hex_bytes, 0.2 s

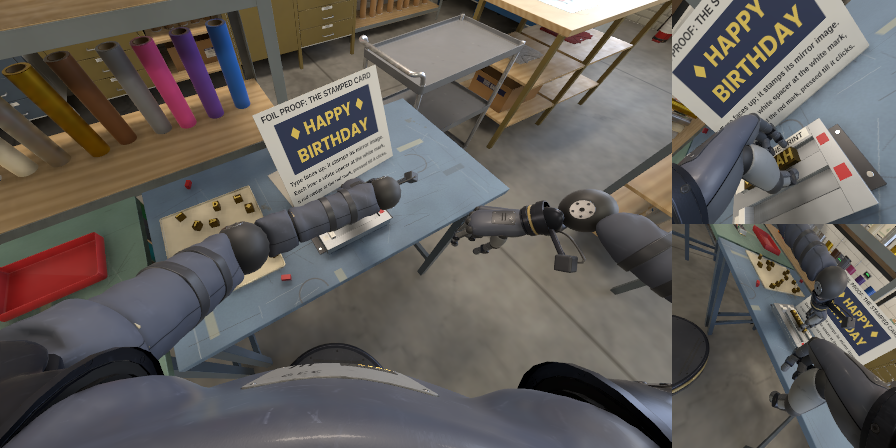R 311 544 272, -5 100 1, -93 -5 37, 21, tips 15 22 125, 15 72 126, 7 43 74, -10 40 66, -21 39 59. L 60 627 454, -2 100 4, 51 5 -86, 23, tips 15 -20 124, 15 -72 125, 6 -44 72, -10 -41 63, -22 -40 57. Base. Camera 677, 0 85 52, 100 0 0

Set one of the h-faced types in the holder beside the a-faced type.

800800800800800800C7A8008008008008008008008008008008008008008008007FE7F56F7800800800BBC8008008008027ED80080480380E800800800800800800800800800
